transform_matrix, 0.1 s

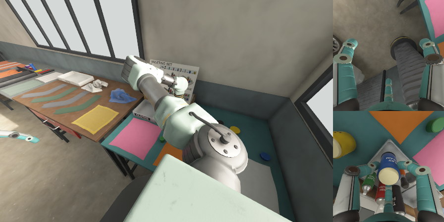R 286 -601 118, 0 0 -100, 95 32 0, 43, tips 0 -30 146, 26 15 146, -25 15 146. L 550 46 348, 0 0 -100, 0 -100 0, 142, tips 0 82 147, 71 -41 147, -71 -41 147. Base. Head -60 42. Camera 69 -75 665, 37 -64 -67, -87 -50 0
right matrix: -0.320 0.947 0.000 0.286 0.947 0.320 0.002 -0.601 0.002 0.001 -1.000 0.118; gripper: 0.043; thumb: 0.000 -0.030 0.146; index: 0.026 0.015 0.146; middle: -0.025 0.015 0.146
left matrix: 1.000 0.003 -0.001 0.550 0.003 -1.000 0.000 0.046 -0.001 0.000 -1.000 0.348; gripper: 0.142; thumb: 0.000 0.082 0.147; index: 0.071 -0.041 0.147; middle: -0.071 -0.041 0.147
base: 0.000 0.000 0.000
head: -1.047 0.732

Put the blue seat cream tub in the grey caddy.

right matrix: -0.320 0.947 0.000 0.287 0.947 0.320 0.003 -0.601 0.003 0.001 -1.000 0.116; gripper: 0.028; thumb: 0.000 -0.015 0.141; index: 0.007 0.004 0.138; middle: -0.007 0.005 0.139
left matrix: 1.000 0.003 0.000 0.550 0.003 -1.000 -0.001 0.046 0.000 0.001 -1.000 0.348
